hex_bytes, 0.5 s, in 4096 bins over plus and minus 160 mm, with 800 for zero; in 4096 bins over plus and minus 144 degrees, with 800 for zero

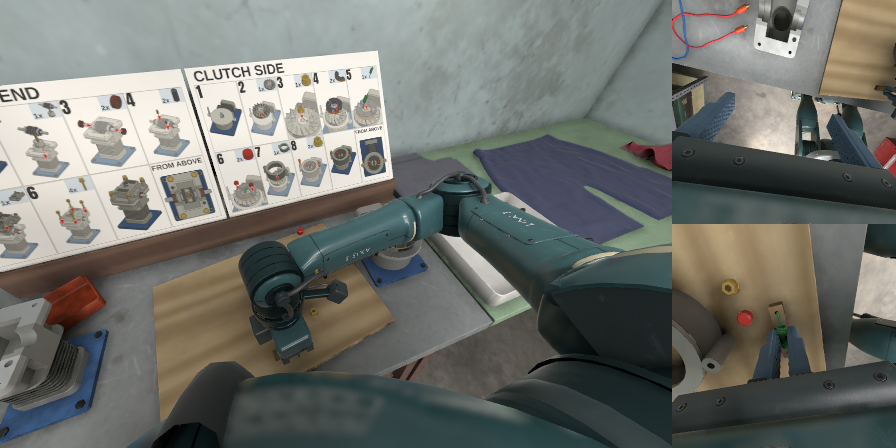R -78 468 180, 0 100 0, 48 0 -88, 10. L -407 180 46, 0 100 0, 93 0 37, 110. Base. Camera 1308, 0 70 71, 100 0 0

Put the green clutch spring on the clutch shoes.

8407E873D8008007EBFFF800800800800800800000800800800
